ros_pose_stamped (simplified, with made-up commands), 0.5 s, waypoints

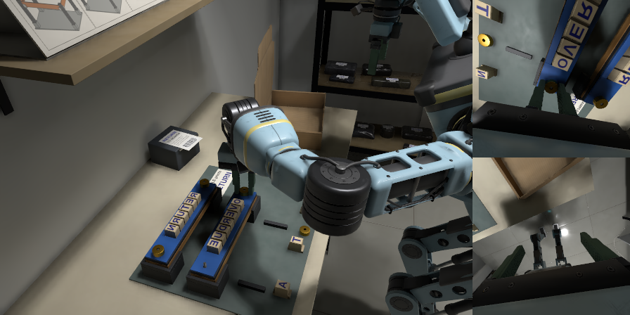R 348 -111 276, 0 0 -100, 0 -100 0, 110. L 534 354 86, 0 0 -100, 96 28 0, 25. Base. Camera 174 972 694, 43 -69 -58, -87 -49 -4
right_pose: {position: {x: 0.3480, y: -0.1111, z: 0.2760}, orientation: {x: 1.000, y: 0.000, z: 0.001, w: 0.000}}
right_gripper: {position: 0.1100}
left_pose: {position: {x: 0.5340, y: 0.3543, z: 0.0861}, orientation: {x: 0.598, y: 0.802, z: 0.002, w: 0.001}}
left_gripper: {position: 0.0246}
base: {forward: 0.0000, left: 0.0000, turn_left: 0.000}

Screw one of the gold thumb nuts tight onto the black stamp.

right_pose: {position: {x: 0.3482, y: -0.1111, z: 0.2756}, orientation: {x: 1.000, y: 0.000, z: 0.000, w: 0.000}}
left_pose: {position: {x: 0.5341, y: 0.3543, z: 0.0852}, orientation: {x: 0.934, y: 0.358, z: 0.003, w: -0.002}}
left_gripper: {position: 0.0124}
